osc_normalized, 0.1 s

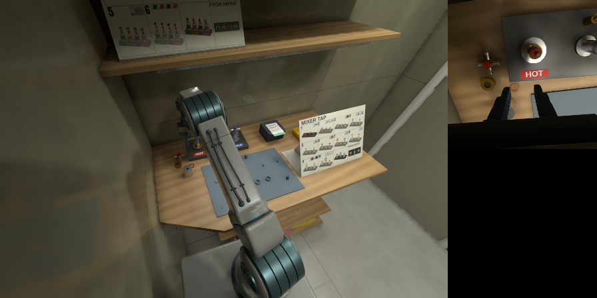R 692 93 134, 0 0 -100, 0 -100 0, 37. Base. Head -17 46. Camera 0 127 772, 67 -20 -72, -29 -96 0

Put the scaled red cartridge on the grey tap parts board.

[0.099, -0.048, -0.024, 0.000, 0.000, 0.000, 0.38, 0.000, 0.000, 0.000, 0.000, 0.000]
